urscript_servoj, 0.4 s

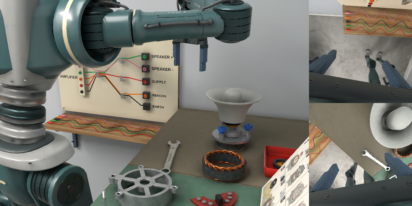R joints 94 63 -83 109 -85 99 68, 426 -290 266, 0 0 -100, -35 -94 0, 110. L joints 72 -23 59 101 103 116 110, 442 372 251, 0 0 -100, 0 -100 0, 110. Torso joints 496. Base. Camera -543 -737 481, 81 49 -31, 51 -86 -2
servoj([1.6353, 1.0914, -1.4461, 1.9110, -1.4828, 1.7278, 1.1870]) # right
rq_move(0) # right
servoj([1.2635, -0.4050, 1.0295, 1.7565, 1.7960, 2.0195, 1.9196]) # left
rq_move(0) # left
set_torso([0.496])
set_base([0.000, 0.000, 0.0000])

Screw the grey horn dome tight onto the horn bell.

halt
